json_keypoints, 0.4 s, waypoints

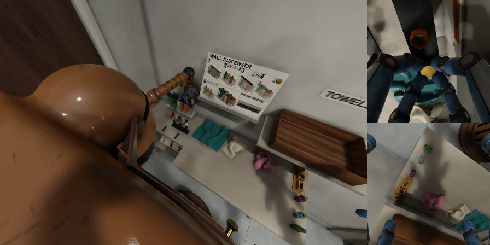R 487 -454 468, 0 0 -100, 0 100 0, 195, tips 0 -110 179, 109 0 179, 0 109 179, -109 0 179. L 685 545 193, 9 -12 -99, 69 72 -2, 19, tips 0 19 178, 20 -4 178, -3 -19 178, -19 3 178. Base. Head 45 53. Camera 88 52 947, 42 42 -80, 71 -70 0
{"right": {"points": [487.4, -454.5, 588.1, 487.1, -562.1, 468.0, 487.1, -346.7, 468.2], "thumb": [0.0, -109.6, 178.9], "index": [109.4, -0.1, 179.0], "middle": [0.1, 109.4, 179.0], "ring": [-109.4, -0.1, 179.0]}, "left": {"points": [673.4, 559.8, 311.2, 698.0, 559.5, 192.2, 671.1, 531.3, 193.1], "thumb": [0.0, 19.4, 177.7], "index": [19.9, -3.6, 177.7], "middle": [-3.1, -19.2, 178.0], "ring": [-18.6, 3.1, 177.7]}, "base": [0.0, 0.0, 0.000], "head": [0.790, 0.930]}

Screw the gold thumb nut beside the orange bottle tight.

{"right": {"points": [487.2, -454.4, 588.1, 487.1, -562.1, 468.1, 487.1, -346.7, 468.1]}, "left": {"points": [669.0, 560.3, 313.4, 693.3, 555.2, 195.3, 675.0, 536.4, 195.2], "thumb": [0.0, 19.4, 178.2], "index": [20.1, -3.9, 177.8], "middle": [-3.0, -19.3, 178.7], "ring": [-18.8, -0.4, 178.0]}, "base": [-0.1, 0.1, 0.000]}
